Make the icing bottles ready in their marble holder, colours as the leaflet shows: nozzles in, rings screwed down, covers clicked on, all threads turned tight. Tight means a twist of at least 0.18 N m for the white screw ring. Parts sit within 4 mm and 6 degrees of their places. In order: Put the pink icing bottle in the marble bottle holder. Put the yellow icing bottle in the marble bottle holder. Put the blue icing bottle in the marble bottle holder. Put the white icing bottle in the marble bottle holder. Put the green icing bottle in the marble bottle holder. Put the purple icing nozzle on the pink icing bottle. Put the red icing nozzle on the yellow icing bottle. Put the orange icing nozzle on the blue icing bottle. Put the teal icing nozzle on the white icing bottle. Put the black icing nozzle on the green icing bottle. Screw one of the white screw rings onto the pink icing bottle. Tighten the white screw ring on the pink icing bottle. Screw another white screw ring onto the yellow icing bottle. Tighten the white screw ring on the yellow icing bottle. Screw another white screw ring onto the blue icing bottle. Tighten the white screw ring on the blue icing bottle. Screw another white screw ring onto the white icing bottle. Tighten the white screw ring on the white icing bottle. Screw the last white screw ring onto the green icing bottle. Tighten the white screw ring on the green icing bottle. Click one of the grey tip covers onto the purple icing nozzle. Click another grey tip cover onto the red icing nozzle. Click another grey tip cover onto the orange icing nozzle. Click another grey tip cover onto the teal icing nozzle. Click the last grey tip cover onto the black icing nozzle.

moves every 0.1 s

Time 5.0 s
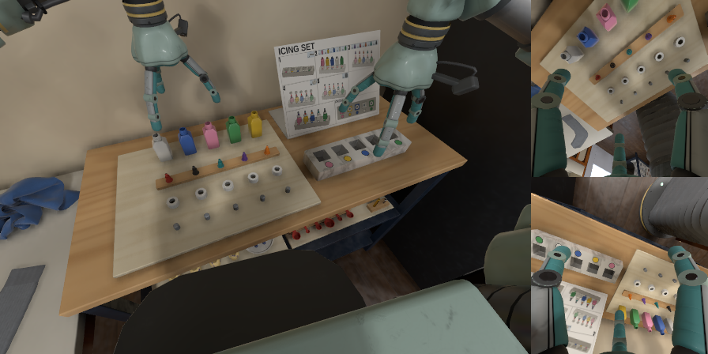C551 R557570340500600500403500476142t500418647i571541647m429541647e614537309 L451567355500600500597500524142t500582647i571459647m429459647e410520299 E486551

R499499498 L499499498
hold
R497498498501499500500
R494498498501498499500e497494502
R490497496502496498500e494488503
R486496495502494497500e492481503
R482496492503492497500e490475502
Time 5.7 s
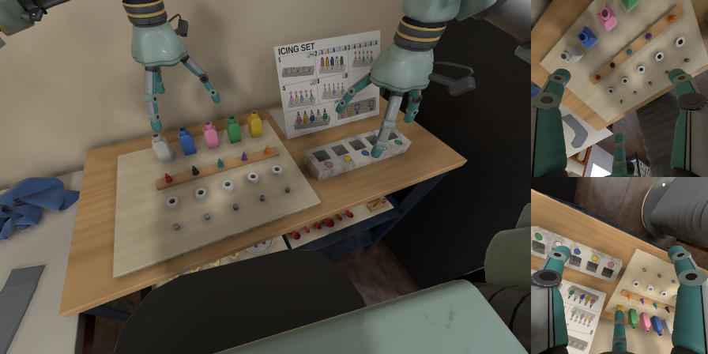C551 R555570340501600501404502473142t500418647i571541647m429541647e613535310 L451567355500600500597500524142t500582647i571459647m429459647e410520299 E486551

R479496490503491497500e489471501
R477497487503491498500e489468499
R477497484502492498500e489463496
R478498481501494498500e488459493
R481499478e488456489
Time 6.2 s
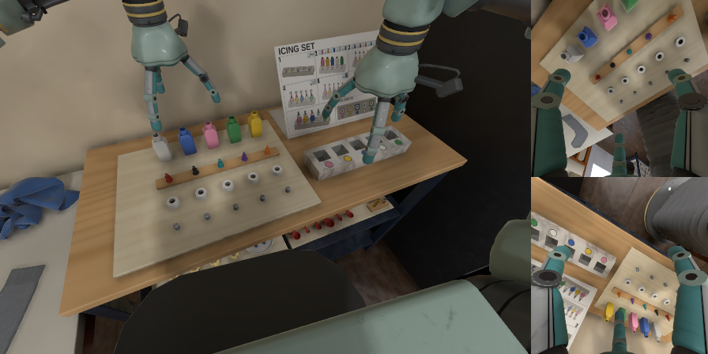C551 R547569336504600505407506463142t500418647i571541647m429541647e609522309 L451567355500600500597500524142t500582647i571459647m429459647e410520299 E486551

R484500475e489455485
R487500474499502501500e491456481
R491501473498504502500e492458478
R494501474497507503500e493461476
R496501476497508503500e494465476
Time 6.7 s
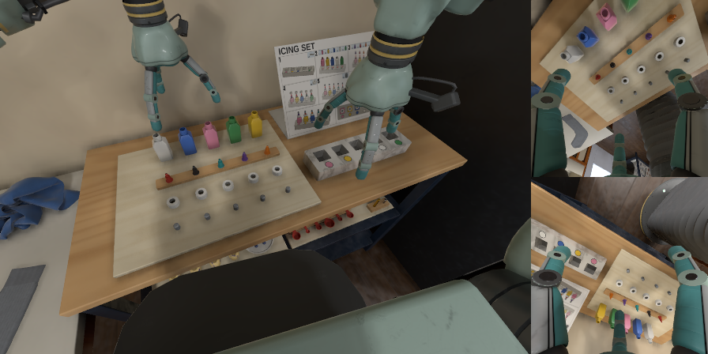C551 R542570327504600503407505464142t500418647i571541647m429541647e606506302 L451567355500600500597500524142t500582647i571459647m429459647e410520299 E486551

R498500478497509503500e495469477
R499499481498509503500e496475480
R499499485498508503500e497480483
R499499489499506502500e497486488
R500499493e497492494
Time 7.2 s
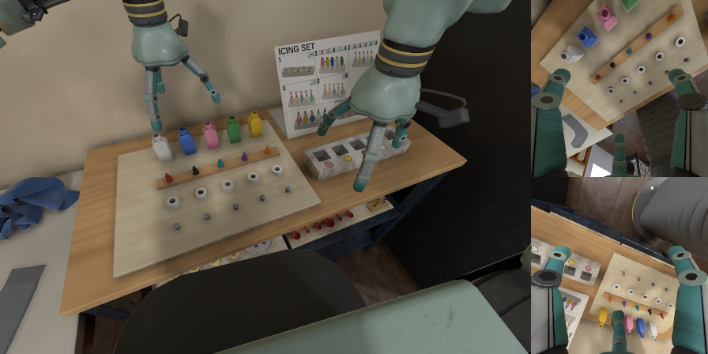C551 R542570321500600500403501474142t500418647i571541647m429541647e605497294 L451567355500600500597500524142t500582647i571459647m429459647e410520299 E486551

Re498496498
R499498497500501500500
hold
R499499498
hold
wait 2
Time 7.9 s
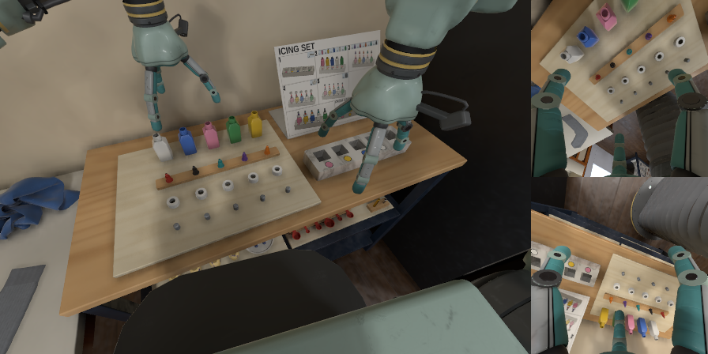C551 R542570320500600500403500476142t500418647i571541647m429541647e605495293 L451567355500600500597500524142t500582647i571459647m429459647e410520299 E486551

hold
R499498497
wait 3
R499498498
hold
hold
B501498498
B504491492
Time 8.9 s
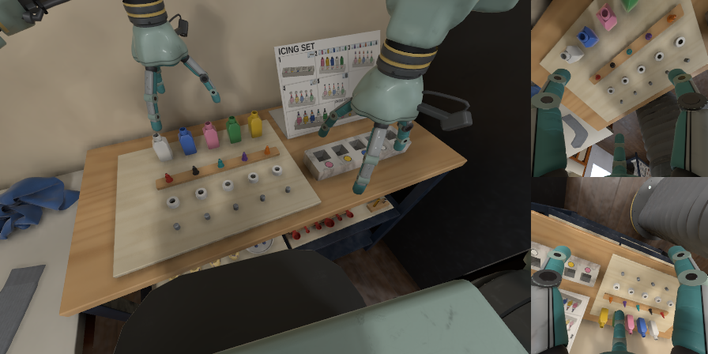C551 R542570320500600500403500476142t500418647i571541647m429541647e605495293 L451567355500600500597500524142t500582647i571459647m429459647e410520299 E486551

B509480483
B514469473
B519459463
B522450455
B525443450
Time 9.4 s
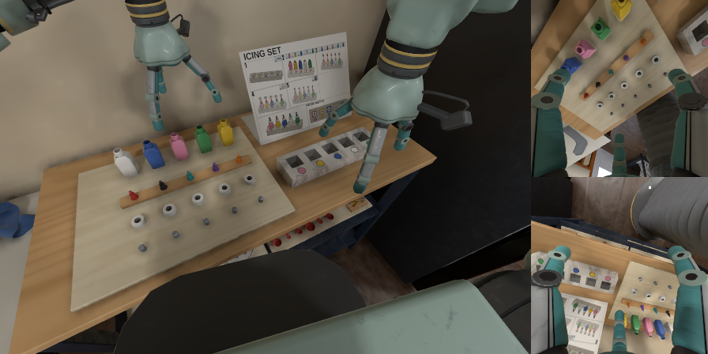C551 R542570320501600500403500476142t500418647i571541647m429541647e606496293 L452567356500600500597500524142t500582647i571459647m429459647e412520300 E486551

B527437446
B528434442
B528433440
B528434441
B527436444
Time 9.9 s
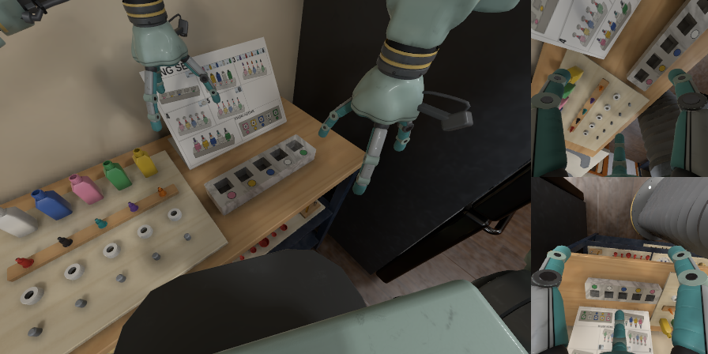C551 R542570319500600500403500476142t500418647i571541647m429541647e605495292 L451567355500600500597500524142t500582647i571459647m429459647e410520298 E486551

B525441448
B523448454
B520456461
B516465469
B511476478
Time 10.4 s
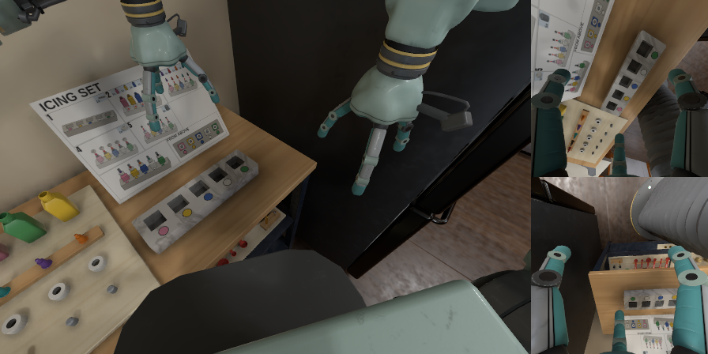C551 R541570319500600500403500476142t500418647i571541647m429541647e603495291 L450567355500600500597500524142t500582647i571459647m429459647e408520297 E486551

B506487488
hold
hold
hold
hold
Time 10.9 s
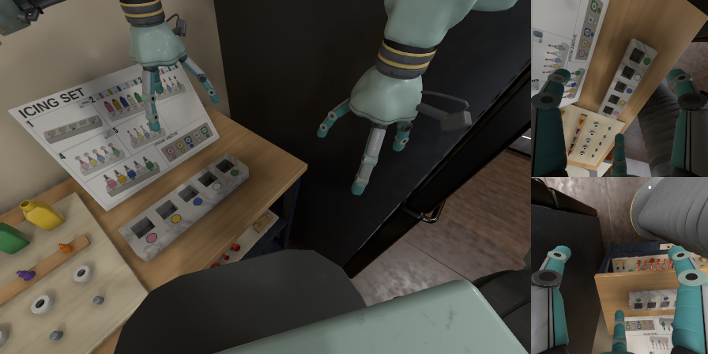C551 R541569319501600500403501476142t500418647i571541647m429541647e605495293 L450566355500600500597500524142t500582647i571459647m429459647e410520299 E486551

hold
hold
hold
hold
hold
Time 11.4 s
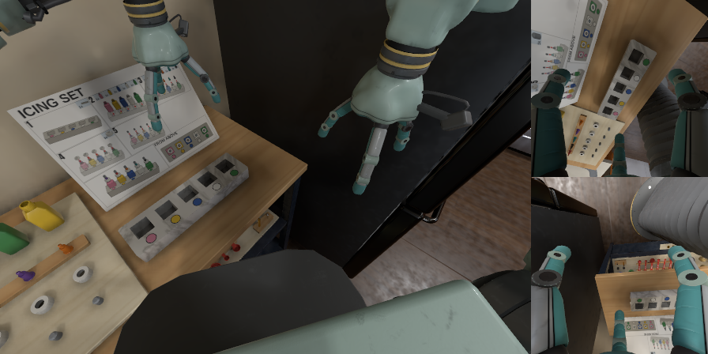C551 R542570320500600500403500476142t500418647i571541647m429541647e605495292 L451567355500600500597500524142t500582647i571459647m429459647e410520299 E486551

R498498498
hold
hold
E503500
E519499
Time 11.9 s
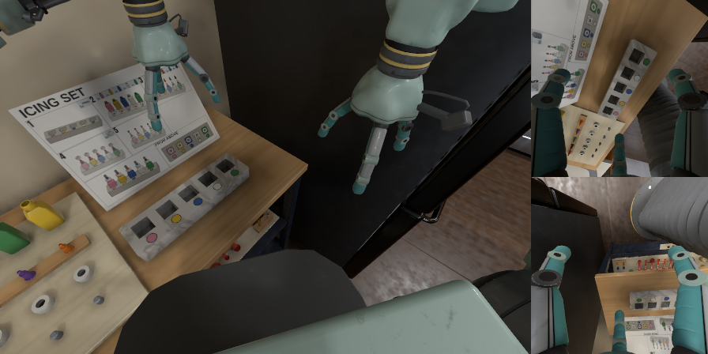C551 R542570320500600500403500476142t500418647i571541647m429541647e605495292 L451567356500600500597500524142t500582647i571459647m429459647e410520299 E486551

E548498
E584497
E616496
E637495
E643495
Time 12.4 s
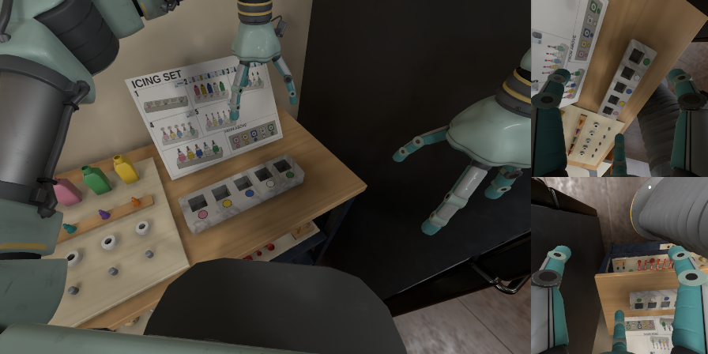C550 R574570295500600500401500516142t500418647i571541647m429541647e621496246 L504567364500600500599500484142t500582647i571459647m429459647e444520328 E509550

E634495
E610496
E574497
hold
hold
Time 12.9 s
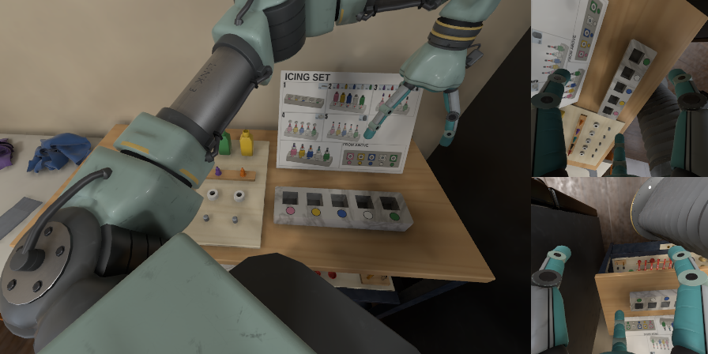C549 R597570248500600500423500564142t500418647i571541647m429541647e613496181 L571567342500600500577500436142t500582647i571459647m429459647e502521341 E540549

hold
hold
hold
hold
L482503507500499500500t500498500i498501500m502501500
L465507515500497500500t500490500i491505500m509505500
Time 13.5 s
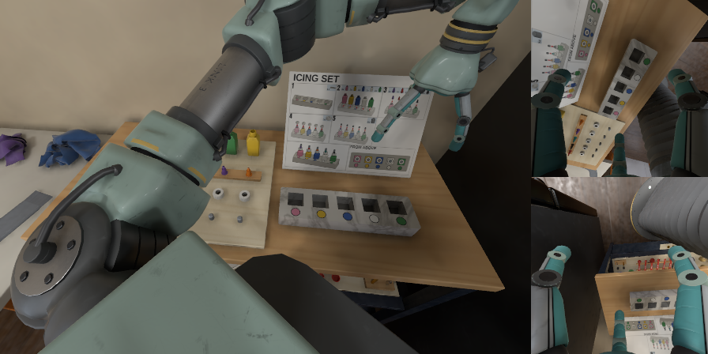C549 R597571246500600500424500565142t500418647i571541647m429541647e611496179 L572568342500600500576500435142t500581647i570460647m430460647e503521342 E541549

L447512524500494500500t500488500i490506500m510506500
L436515529500492500500t500489500i490506500m510506500
L430516531500491500500t500492500i491505500m509505500
L428517531500491500500t500494500i490506500m510506500
L428517531500491500500t500495500i490506500m510506500
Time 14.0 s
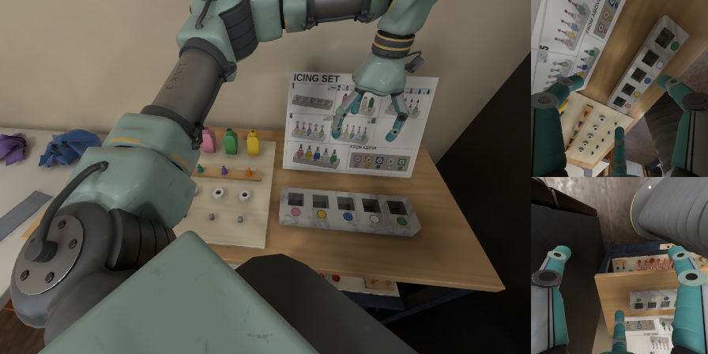C549 R597570246500600500424500565142t500418647i571541647m429541647e612496179 L552573351500600500581500442113t500566647i556468647m444468647e482525352 E541549

L428517531500490500500t500495500i490505500m510505500
L428517531500490500500t500494500i490506500m510506500
L428518532500490500500t500492500i490506500m510506500e433519507
L428518532500490500500t500491500i491505500m509505500e434519503
L428518532499490501500t500491500i496502500m504502500e436519499
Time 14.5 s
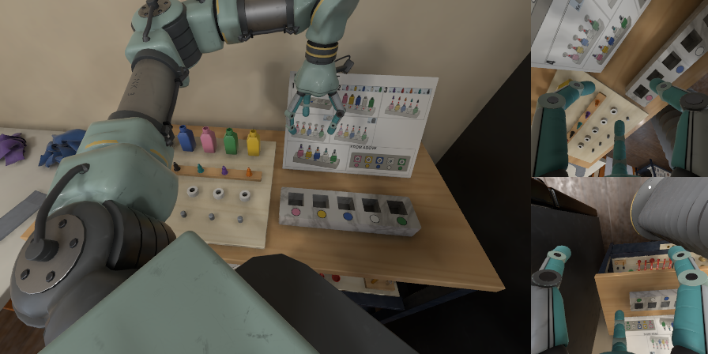C549 R597570246500600500424500565142t500418647i571541647m429541647e612496179 L523581364501600500589499454082t500555647i540477647m460477647e456531356 E541549

L428517531499490501500t500491500i497502500m503502500e440518496
L428517531500490501500t500492500i498501500m502501500
L429517531500490501500t500499499i494503499m506503499
L429517531500490500500t500490498i483510496m517510496
L429517531500491500500t500497499i496502499m504502499
